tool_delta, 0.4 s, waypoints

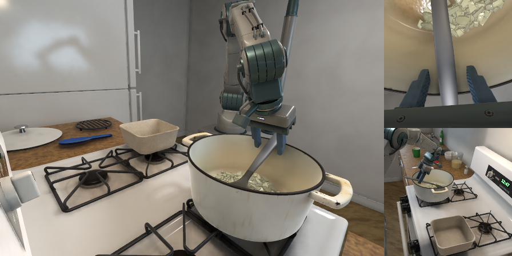R 207 184 464, 33 89 33, -71 0 70, 50. Camera 337, 1 30 95, 100 -5 0

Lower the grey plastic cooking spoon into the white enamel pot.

R492500485500500500500
